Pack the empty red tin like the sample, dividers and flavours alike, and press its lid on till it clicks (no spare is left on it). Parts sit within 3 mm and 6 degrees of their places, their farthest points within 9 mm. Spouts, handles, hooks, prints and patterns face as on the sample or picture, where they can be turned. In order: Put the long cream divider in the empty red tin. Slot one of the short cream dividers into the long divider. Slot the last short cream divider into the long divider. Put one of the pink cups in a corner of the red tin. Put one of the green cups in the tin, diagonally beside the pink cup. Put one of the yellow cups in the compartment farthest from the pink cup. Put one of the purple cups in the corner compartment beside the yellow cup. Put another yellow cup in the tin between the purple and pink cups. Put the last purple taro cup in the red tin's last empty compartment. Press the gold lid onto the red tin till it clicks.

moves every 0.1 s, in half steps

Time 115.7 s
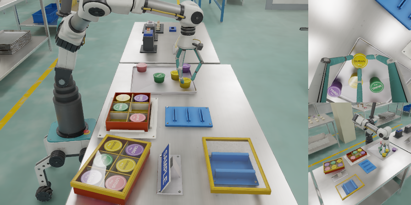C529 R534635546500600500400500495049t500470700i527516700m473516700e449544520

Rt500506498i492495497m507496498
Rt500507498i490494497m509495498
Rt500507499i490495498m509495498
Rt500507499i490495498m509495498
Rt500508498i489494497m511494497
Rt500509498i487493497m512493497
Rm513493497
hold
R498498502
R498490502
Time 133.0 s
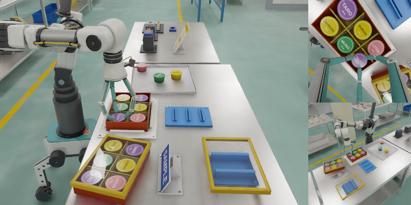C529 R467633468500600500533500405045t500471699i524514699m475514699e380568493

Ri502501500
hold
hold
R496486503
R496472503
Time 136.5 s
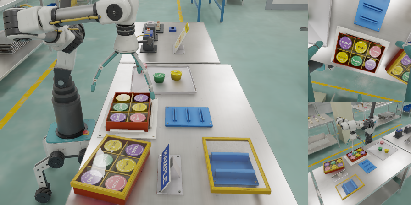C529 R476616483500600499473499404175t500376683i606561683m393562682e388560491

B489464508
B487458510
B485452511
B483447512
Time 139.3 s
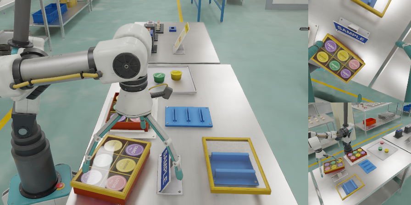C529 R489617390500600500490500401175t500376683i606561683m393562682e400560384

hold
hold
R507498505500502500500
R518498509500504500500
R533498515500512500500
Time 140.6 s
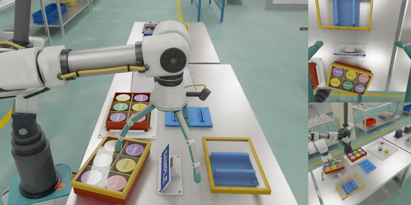C529 R509617397499600500447499415175t500376683i606561683m393562682e420556390

R556496523500548498500
R558496523500548498500
R558498523500548498500
R559498525500548498500
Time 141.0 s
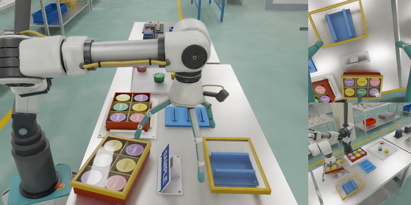C529 R519617401499600500425499434175t500376683i606561683m393562682e430551396

R557498525500548498500
R559496525500548498500
R557496525500548498500
R559498525500548498500
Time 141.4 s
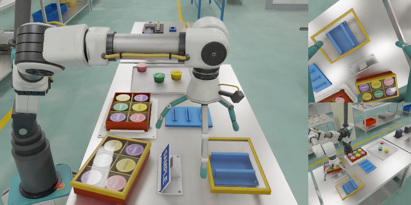C529 R529617404499600500411499454175t500376683i606561683m393562682e439548403

R557500525500548498500
R556502523500548498500
R556504523500546498500
R556510523500544498500
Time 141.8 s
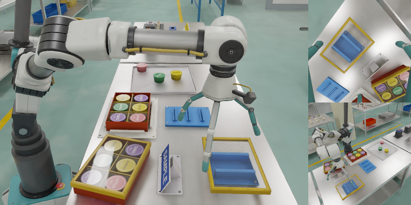C529 R540618408499600500401499485175t500376683i606561683m393562682e449547411

R552520522500538498500
R539536518500528498500
R522546513
R507546505502506500500
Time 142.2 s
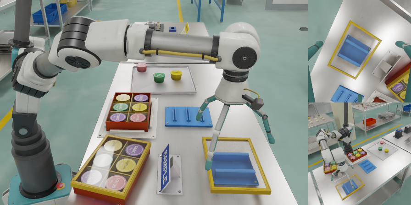C529 R548622411500600500400500503175t500376683i606561683m393562682e457550416

R500534502
R496520501
hold
hold
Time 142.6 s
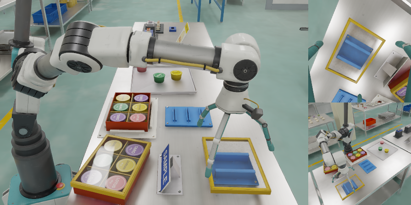C529 R549628411499600501400499504175t500376683i606561683m393562682e458552415

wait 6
R496496501
hold
hold
R496506503
R497518505498500498500
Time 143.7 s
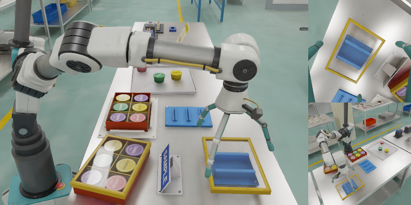C529 R549628411500600501400500504175t500376683i606561683m393562682e458552415

R497538507
R497550507
R495550507
R496538503
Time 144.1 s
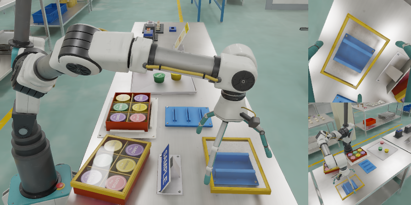C529 R549635412500600499400500504175t500376683i606561683m393562682e458553414

R496520503
hold
hold
hold
Rt500503501i497498501m503498501
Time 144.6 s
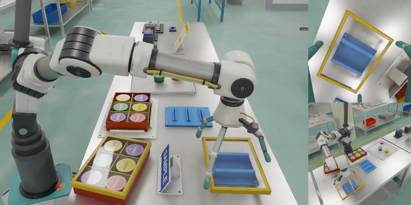C529 R549639412500600500400500504175t500376683i606561683m393562682e458554413

Rt500510505i492496506m508495505
Rt500513508i489494509m511494508
Rt500512508i490494509m510494508
Ri494496505
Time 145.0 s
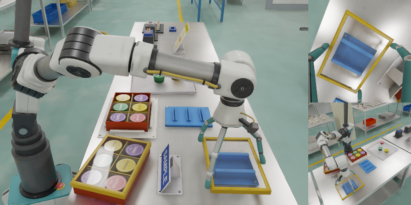C529 R549639412500600500400500504175t500389691i596556691m403556690e458554413

Rt500506504i494497504m505497504
Rt500501501i498499501m505497504
Rt500509503i489493505m509494504
Rt500518506i480487508m518488507
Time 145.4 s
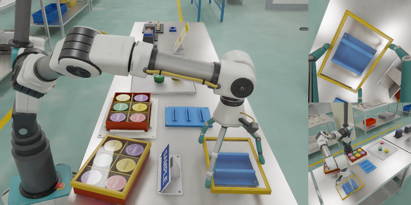C529 R549639412500600500400500504175t500392692i591554694m409555693e458554413

Rt500523507i475483509m522485507
Rt500525508i478482508m521483507
Rt500526508i484481506m516483506
Rt500524508i485480506m513482506
Ri486480506m512481506
Rt500525508i487479506
Rm511480506
Ri488479505m511480505
R496494501
R496484501t500526508i490478505m509480505
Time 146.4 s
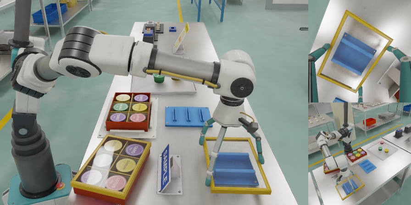C529 R549639412500600500400500504175t500392692i584552696m415553695e458554413

R496464503t500524508i495482504m504484504
R496438503t500519507i501488502m498489501
R489418510t500515506i503492500m496493500
R479406520t500516506i502491501m497492500
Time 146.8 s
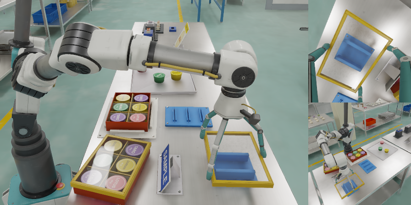C529 R549631412500600500400500504175t500391692i585552696m414553695e457552415

R456416540t500528509i493484504m506485504
R431440562t500532509i488480505m511481505
R408468580t500530509i489479505
R397486590t500529509i490479505m509481505
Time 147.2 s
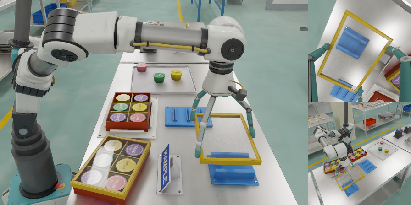C529 R539620421501600499400501504175t500392692i584552696m415552695e448543413

R392494597t500526508i496482503m504484503
R391496599t500520507i501488501m499489501
R390498597t500515506i503492501m497493500
R390496597t500517507i501490502m498491501
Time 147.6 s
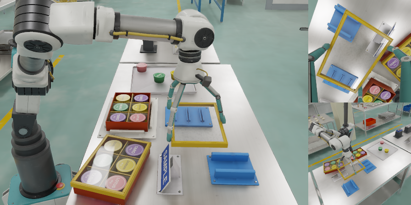C529 R524620435501600499400501504175t500392692i585552696m414553694e435537410

R392498597t500527509i493483504m507484504
R392498597t500532509i489479505m511481505e461494486
R392498597t500529509e470506481
R392496597i491479505m509481505
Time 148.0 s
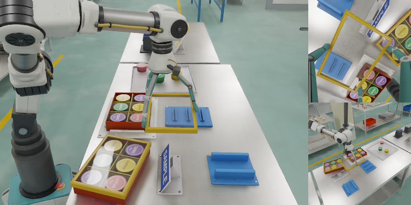C529 R503620454501600499400501504175t500392692i584552696m415552695e426534409

R392496597t500523508i499485502m501486502
R390496597t500518507i501489501m498490501e487500492
R390498597t500514506i503492501m496493501e493500495
R392500597t500522508i497486503m503487503e505506495
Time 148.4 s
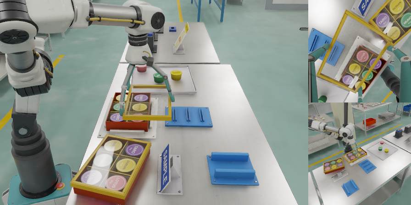C529 R485620470501600499400501504175t500391692i585552696m413553694e422532408

R401508589502500502500t500532509i490480505m511481505e512502502
R413518577t500533510m510481505e515500508
R438528555t500529509i491479505
R463532532m508481505
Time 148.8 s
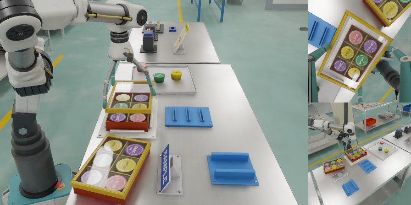C529 R471623484501600499400501504175t500392692i584552696m415552695e424531411

R482528515t500522508i499486502m500487502
R492524503t500517506i502490501m497491501
R498516500t500512505i504494500m496495500
Rt500520507i498487502m501489502
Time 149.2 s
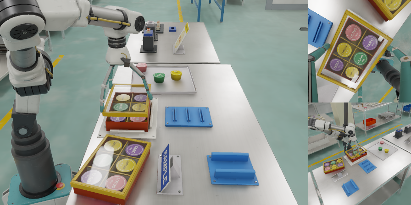C529 R469627486500600500400500504175t500392692i585552696m413553695e425531411

Rt500531509i489480505m511481505
Rt500532509i489479505
Rt500528509
Rt500522508i499485503m500487502
Rt500516506i502490501m497491500
Rt500512505i504494500m495495499
Rt500521507i498488502m501489502
Rt500531509i489480505m511482505
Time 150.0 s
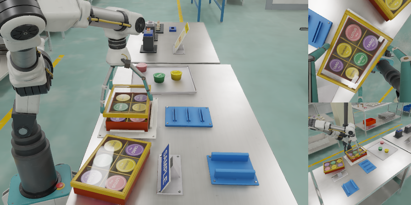C529 R469628486500600500400500504175t500392692i584552696m415553695e426531411

Rt500532509m511481505
Rt500528509i490479505m510481505
Rt500525509i495482504m504484504
Rt500520507i500488502m499488502
R498498502t500515506i502492501m496493501
Rt500516506i502491501m497492500
Rt500528509i493484504m506485504
Rt500532510i488480506m511481505
Rt500530509i489480505m510481505
Rt500529509i490480505m509481505
Rt500522508i499486502m500487502
R498498500t500514506i503492501m496493500
R502500500502500502500t500511505i504495500m494496499
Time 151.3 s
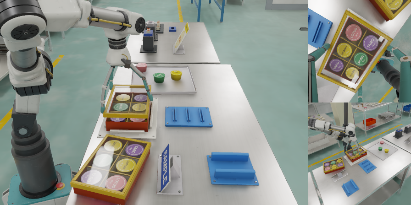C529 R469628486500600500400500504175t500391692i585552696m414552695e426531411

R506504497503500504500t500516506i503494500m496495499
R507512495503500506500t500523508i496487503m504488503
R505516495503500504500t500530509i487480506m513481506
R502518498t500531509
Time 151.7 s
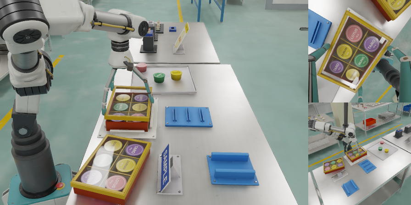C529 R470630485497600502400497504175t500392693i584552696m414552695e428533410

R498516502t500528508i489480505m511481505
R495512505t500524507i495483503m505484503
R493506507500500500500t500519506i501488501m498489501
R491500508t500515506i503493500m496493500
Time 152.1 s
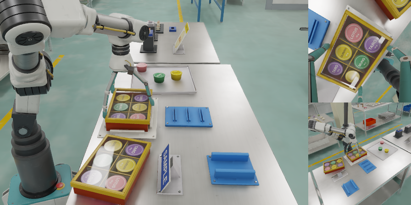C529 R470632485497600502400497504175t500391692i585551696m414552695e429534410

R489500508t500516507i502492501m497492501
R491502508498500498500t500528509i493484504m506485504
R495504505497500496500t500532509i488480505m511481505
R496504503497500494500t500529509m509481504
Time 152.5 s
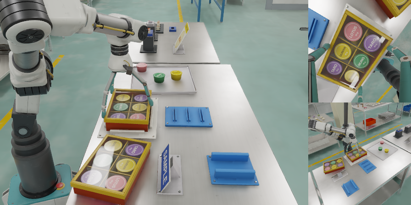C529 R469633486498600501400498504175t500392692i585551696m415552695e429532411

R496504503i490480505
Rt500523508i499486502m499487501
R498500502500500498500t500517506i502491501m497492500
Rt500513505i503494500m495495499
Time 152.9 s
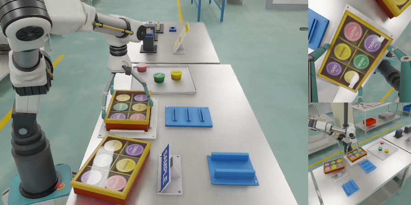C529 R469634486500600500400500504175t500392692i585552696m414552695e429532412

Rt500514506i502493501
Rt500525508i494486504m505487504
Rt500531509i487480506m512481506
Rt500532509m511481505
Rt500528509i489480505m509481505
Rm508481505
hold
R498500502t500529509i491480504m506481504
R498504500
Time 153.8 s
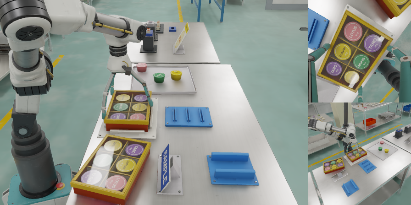C529 R469634486500600500400500504175t500392692i584551696m415552695e428532412

R498508500i493480504m505481503
R498512500
R498512500
R500514500
